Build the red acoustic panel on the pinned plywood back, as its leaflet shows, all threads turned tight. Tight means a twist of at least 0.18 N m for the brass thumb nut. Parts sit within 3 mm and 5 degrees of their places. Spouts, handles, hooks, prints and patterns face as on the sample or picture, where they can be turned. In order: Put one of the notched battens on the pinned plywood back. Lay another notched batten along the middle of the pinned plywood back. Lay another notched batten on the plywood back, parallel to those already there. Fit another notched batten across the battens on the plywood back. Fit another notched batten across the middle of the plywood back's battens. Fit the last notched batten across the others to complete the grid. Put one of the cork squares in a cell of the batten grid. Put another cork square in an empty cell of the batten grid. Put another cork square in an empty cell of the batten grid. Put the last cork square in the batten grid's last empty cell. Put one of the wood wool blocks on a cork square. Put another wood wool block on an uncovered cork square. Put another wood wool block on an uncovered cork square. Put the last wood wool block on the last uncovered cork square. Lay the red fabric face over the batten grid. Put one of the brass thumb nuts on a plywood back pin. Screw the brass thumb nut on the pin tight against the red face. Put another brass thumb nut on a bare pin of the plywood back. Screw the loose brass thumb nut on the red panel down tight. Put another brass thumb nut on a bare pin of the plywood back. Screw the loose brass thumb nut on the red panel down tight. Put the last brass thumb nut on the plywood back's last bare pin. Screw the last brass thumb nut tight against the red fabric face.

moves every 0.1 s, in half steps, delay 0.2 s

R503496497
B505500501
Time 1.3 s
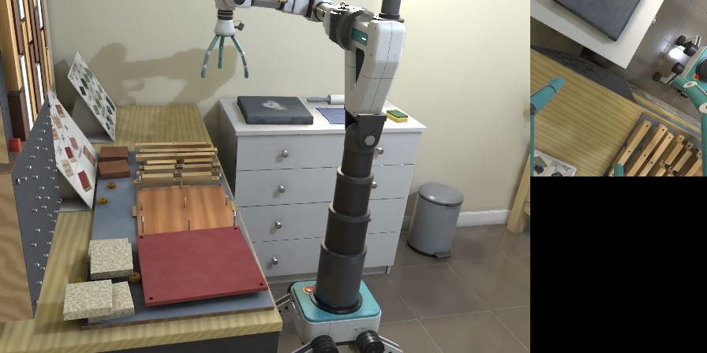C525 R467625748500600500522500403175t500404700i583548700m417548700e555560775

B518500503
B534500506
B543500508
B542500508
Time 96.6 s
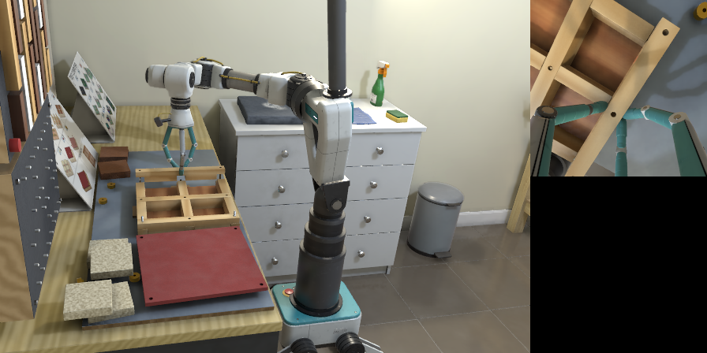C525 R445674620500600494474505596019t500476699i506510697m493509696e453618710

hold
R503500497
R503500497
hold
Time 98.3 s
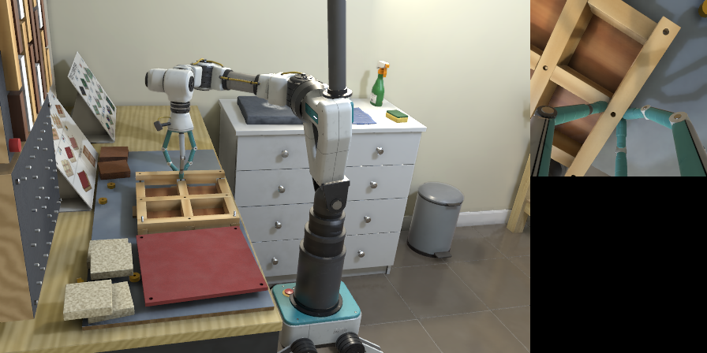C525 R445677620501600494474506596019t500476699i506509696m493509696e453620711

hold
R502500499
R503500497
hold
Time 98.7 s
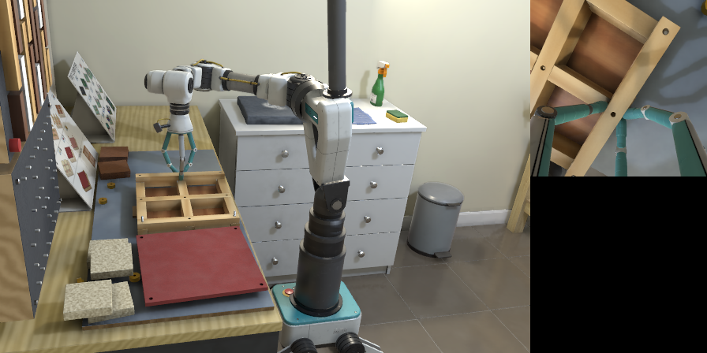C525 R445678620502600494474506596019t500476699i506509696m493509696e453621711

R503500497
R504500499i498487497
hold
R503500497
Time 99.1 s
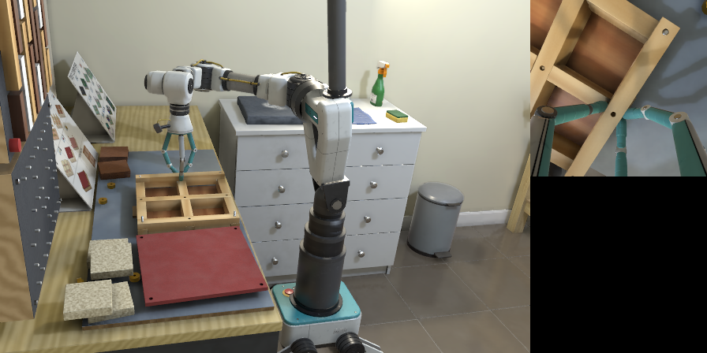C525 R445679620502600495474506596019t500476699i506509696m493509696e453621711

hold
R502498499
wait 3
Rt500512497i497492498m502493498
Rt500504499i499497499m501498499
Rt500499500i501500500m499500500
Rt500499500i501500500m499500500
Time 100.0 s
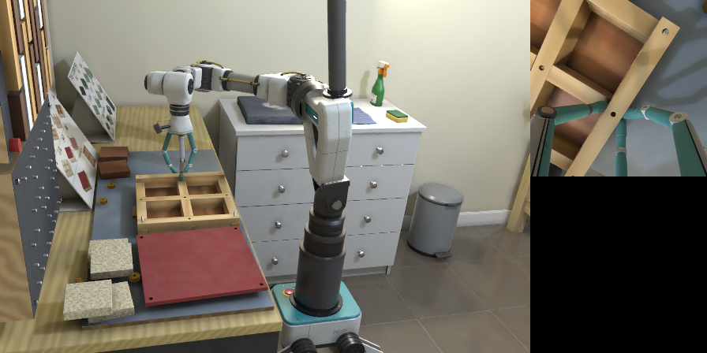C525 R445679620502600494474506596021t500474699i506510696m492510696e453621711

Rt500499500i502501500m498501500
Rt500498500i503501500m498501500
Rt500494500i508503501m492503501
Rt500496500i513504502m488503502
Rt500499500i512503502m489503502
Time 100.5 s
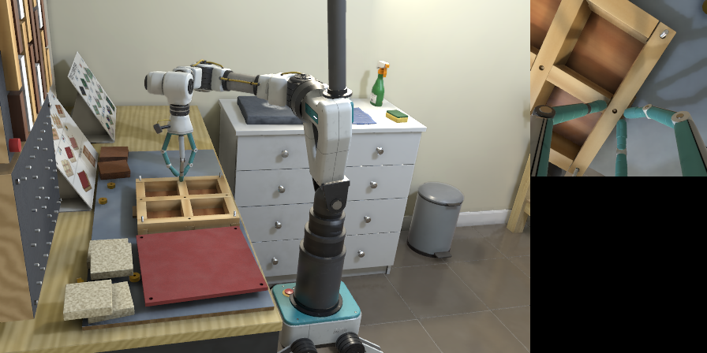C525 R445679620502600494474506596028t500471699i511512697m489511697e453621711

Rt500503500i508501502m493501502
Ri504500501m496501501
hold
Ri501500500
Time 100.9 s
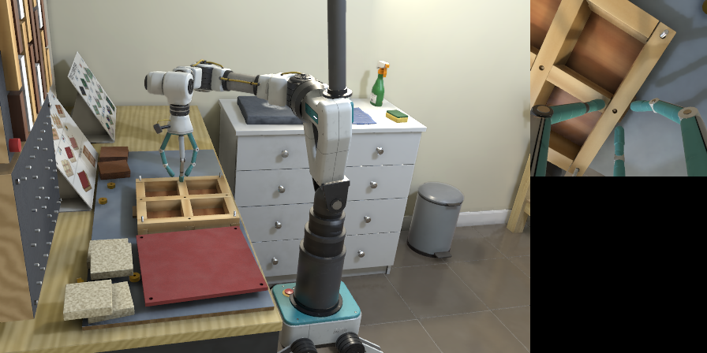C525 R445679620502600494474506596043t500471699i523514699m477514699e453621711

Ri501500500
Rm499500500
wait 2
R502478499
R494458502t500497500i503502500m497501500e501476502
R466446513501498502500t500491500i508504500m492504500
R435448525501496502500t500486500i512507500m488507500
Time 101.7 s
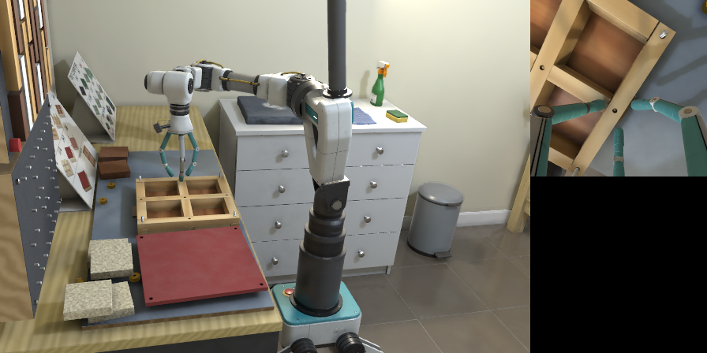C525 R445677620502600494474506596045t500471699i525515699m475515699e453620711

R404464541503492500500t500484500i514508500m486508500
R383478551504492502500t500484500i515509500m485509500
R373490554504490502500t500484500i515509500m485509500
R369496555504490502500t500484500i515509500m485509500
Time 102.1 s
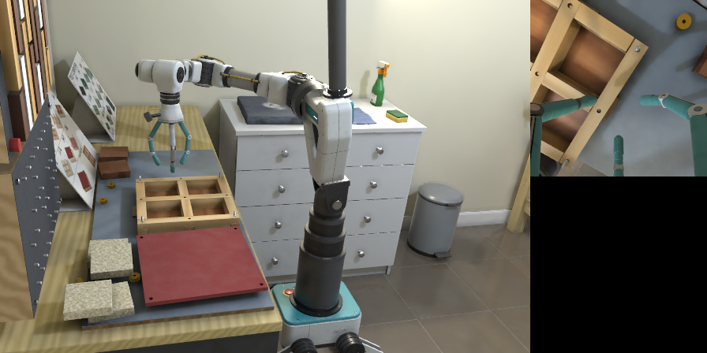C525 R432671626502600496471505596084t500451700i541524700m458524699e454616712

R370498557504490502500t500488500i511506500m489506500
R368498558504490505500
R368498558504490505500
R370498557504492505500
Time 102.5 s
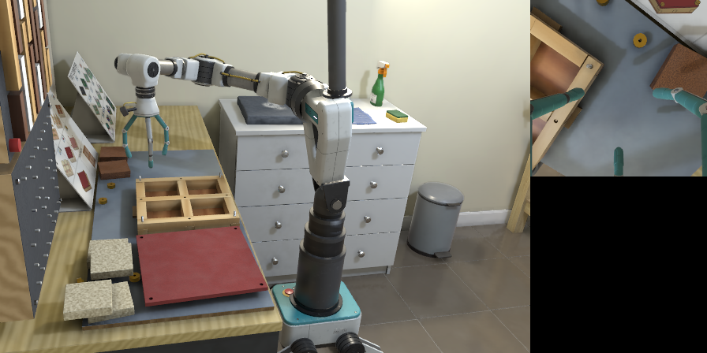C525 R412670634502600497466503594119t500434700i557533700m443533699e454616712

R377502553504492502500
R389510548504492502500
R419524534503494503500
R448534522
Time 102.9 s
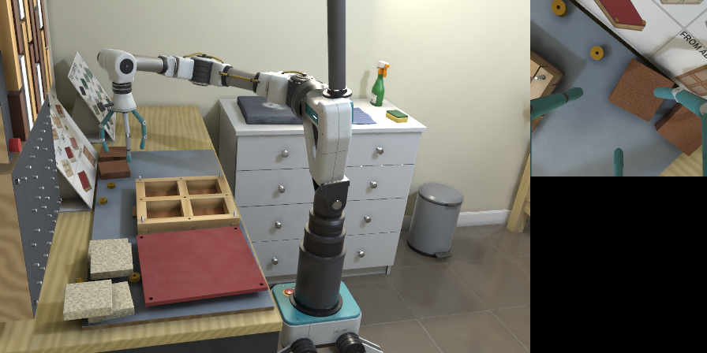C525 R392671643502600499462501592119t500434700i557533700m443533699e452615707

R475530511
hold
hold
hold
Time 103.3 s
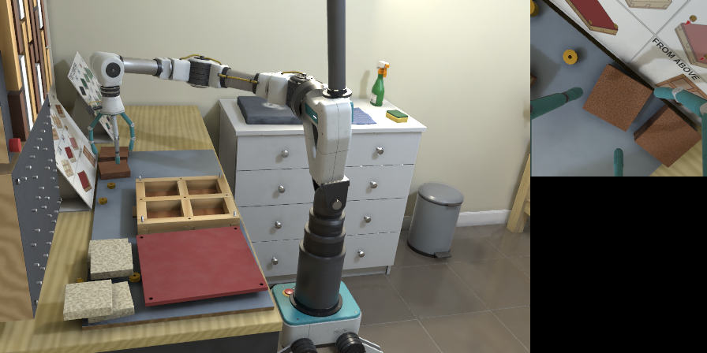C525 R385676646500600500460500592119t500434700i557533700m443533699e451616706

hold
R500516497
R498532494
R498542494500502500500
R498542494
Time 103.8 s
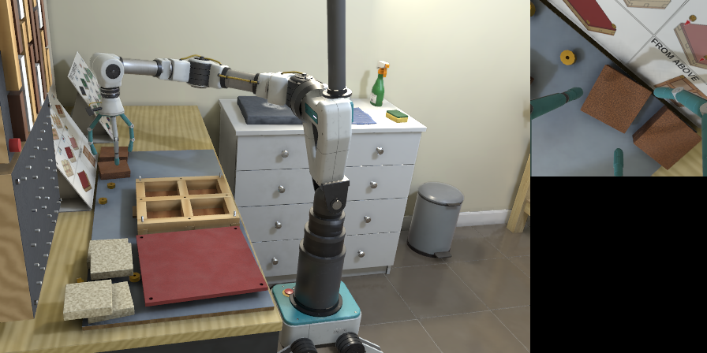C525 R385677646500600500460500592119t500434700i557533700m443533699e451617705

R502538496
R503534497
R504524499
R502512499
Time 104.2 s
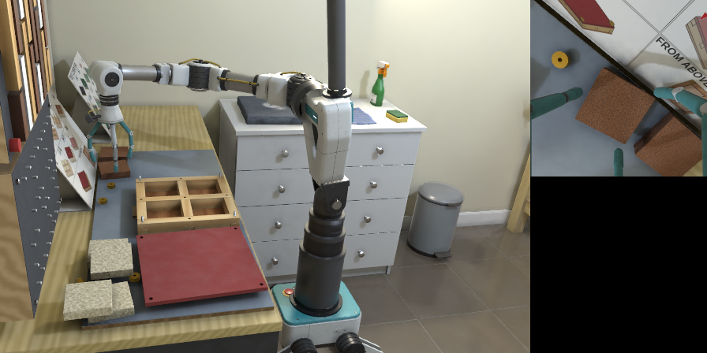C525 R384684645500600500461500592119t500434700i557533700m443533699e451620705

hold
Rt500503500i498499500m503499500
Rt500505500i496498500m505497500
Rt500505500
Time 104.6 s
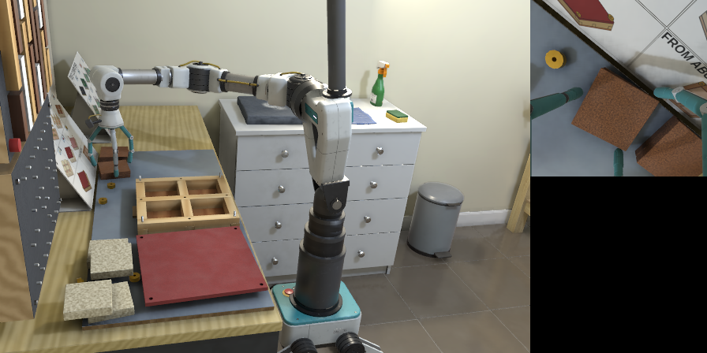C525 R384686646500600500461500592119t500434700i557533700m443533699e451621705

Rt500505500i496498500m505497500
Rt500505500i496498500m505497500
Rt500501500i499499500m502499500
Rt500504500i493496500m507496500
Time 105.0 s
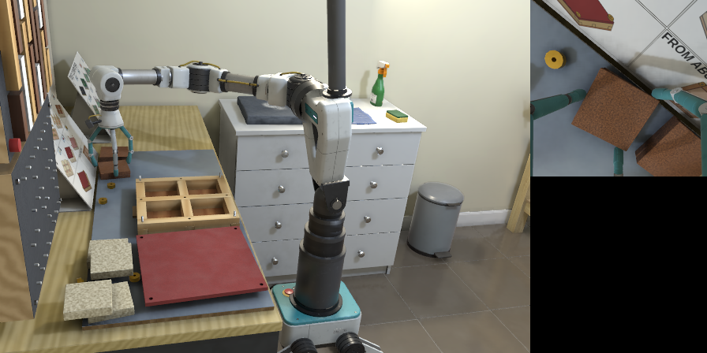C525 R384687645500600500461500592109t500441700i554531700m447530699e451621705

Rt500508500i487493500m512494500
Rm512494500
Ri488495500m513495500
Rt500505500
Ri488496500
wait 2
R504476499
R503450497
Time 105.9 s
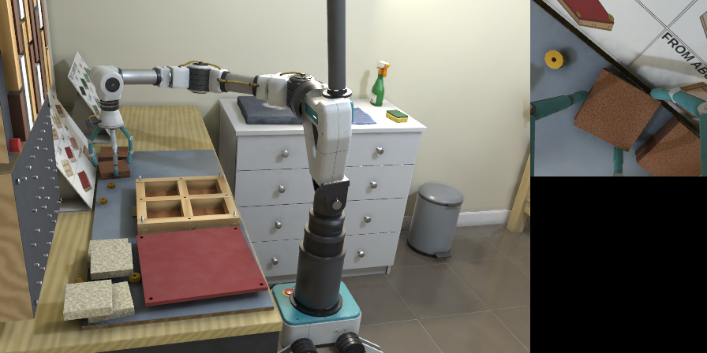C525 R384687645500600500461500592105t500443700i553529700m448529699e451621705

R508414491i487497500m513496500
R518394477
R541408450501502502500
R565436419503504500500m513496500
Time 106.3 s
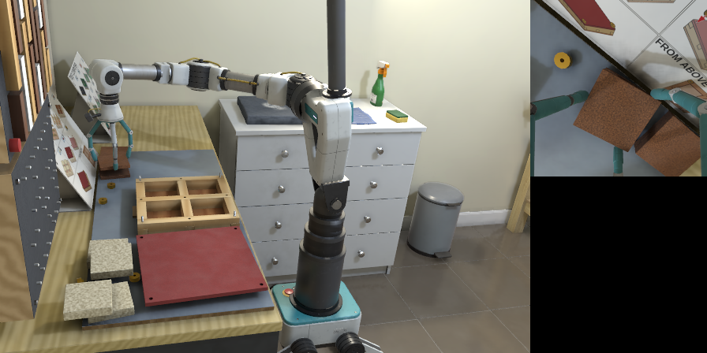C525 R385677645500600499461500592105t500444700i552530700m448529699e451617705

R583468394502506499500e489486462
R591484382502508499500t500504500m513497500
R595494379500508500500i487497500
R596496378500508500500
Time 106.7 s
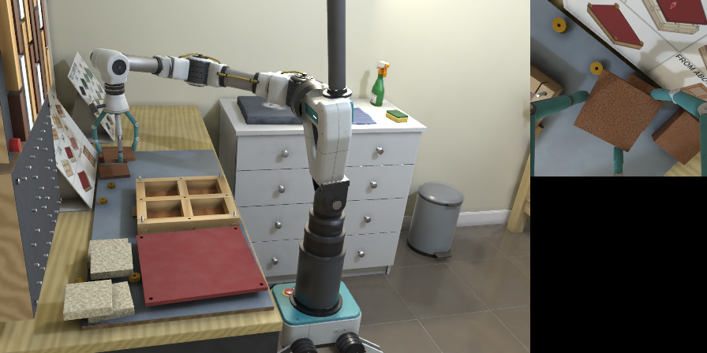C525 R395669631500600500464500593105t500444700i552530700m448530699e449613700

R598498377
R598498377499506498500
R598498377499506498500t500503500
R596498378499508498500
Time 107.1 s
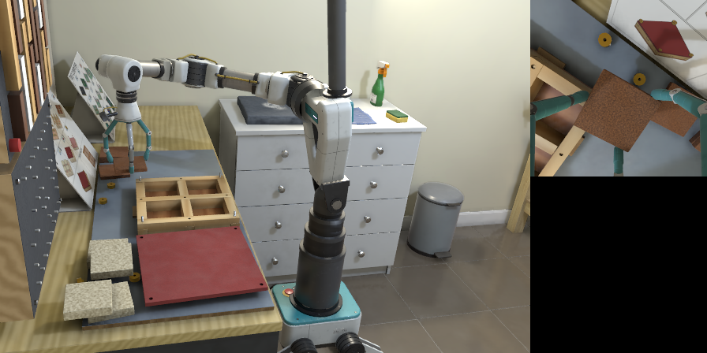C525 R409669612500600501467499594105t500444700i552531700m448530699e447613691

R596498378500508500500i487497500
R596498378500508500500
R598496377500506500500
R597498380499506498500
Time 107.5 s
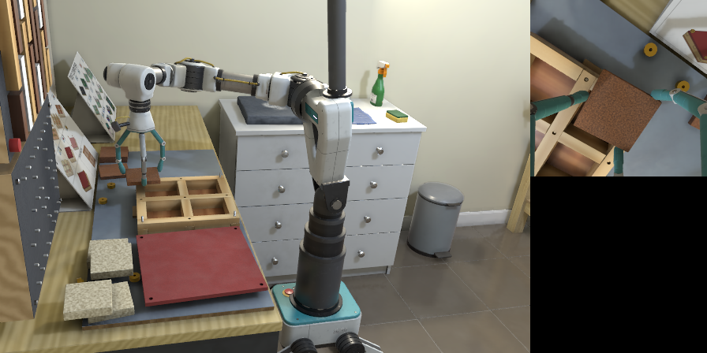C525 R424669593500600501471499596105t500444700i552531700m448530699e445613677

R590504386499506498500m514497500
R580514399498506501500t500502500
R561528426498506501500i487498500
R541538453
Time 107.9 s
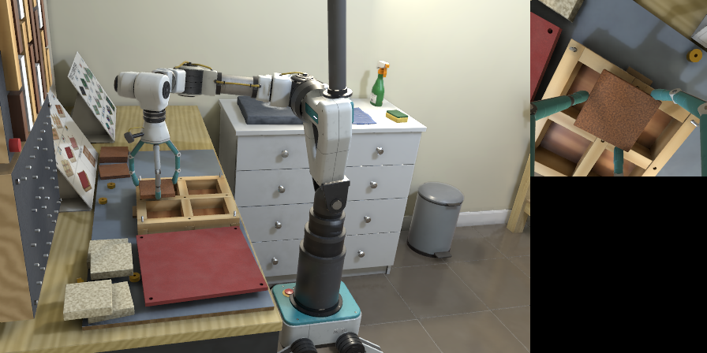C525 R437670575500600500474500597105t500444700i552531700m448530699e446613662

R522534476m514497500
hold
hold
hold
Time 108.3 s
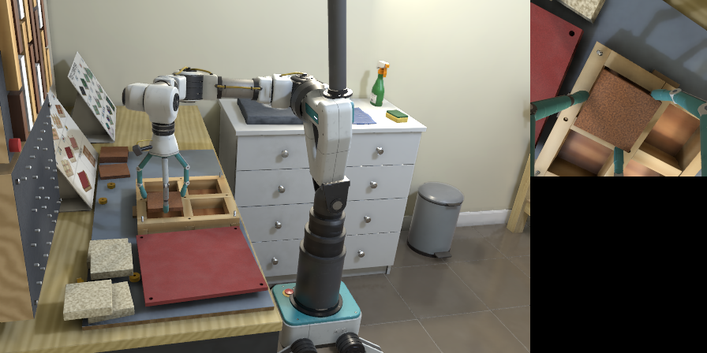C525 R442675569500600500476500597105t500444700i552531700m448530699e446616657

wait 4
R503498500
hold
hold
hold
R502504496
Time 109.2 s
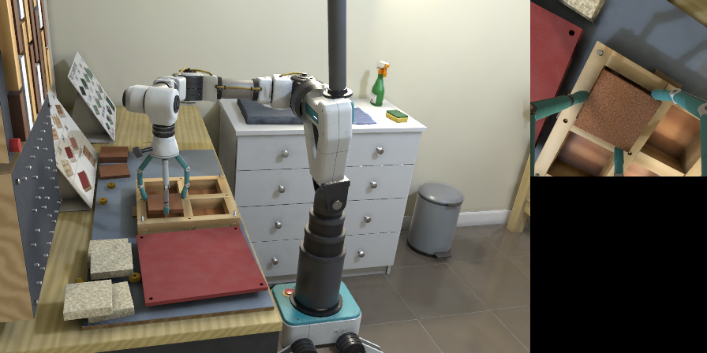C525 R442676569500600500476500597105t500444700i552531700m448530699e446616657

R502510496
R502516493
R503516495i491498500m510498500
R503512495t500501500i497499500m503499500
Rt500499500i501500500m499500500
